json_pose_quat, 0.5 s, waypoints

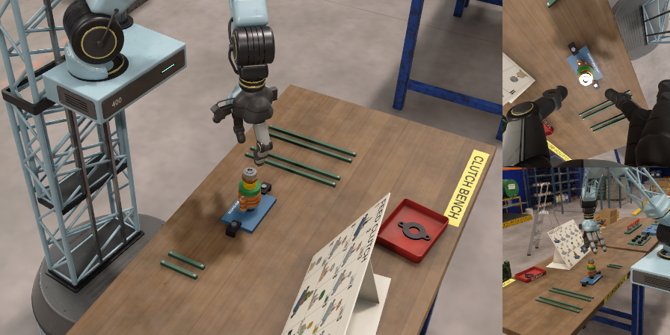R 560 0 219, -1 0 -100, -89 46 1, 68, tips 0 -46 176, 30 123 159, 0 45 178, -30 122 159. Base. Camera 1298 -1072 1256, -43 63 -65, 82 58 1
{"arm": {"position": [0.560, 0.000, 0.219], "rotation": [0.005, 0.520, -0.854, -0.003], "gripper": 0.068, "thumb": [0.000, -0.046, 0.176], "index": [0.030, 0.123, 0.159], "middle": [0.000, 0.045, 0.178], "ring": [-0.030, 0.122, 0.159]}, "base": [0.000, 0.000, 0.000]}

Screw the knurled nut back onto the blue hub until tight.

{"arm": {"position": [0.560, 0.000, 0.266], "rotation": [0.008, 0.521, -0.854, -0.003], "gripper": 0.070, "thumb": [0.000, -0.048, 0.176], "index": [0.030, 0.125, 0.157], "middle": [0.000, 0.046, 0.178], "ring": [-0.030, 0.125, 0.156]}}
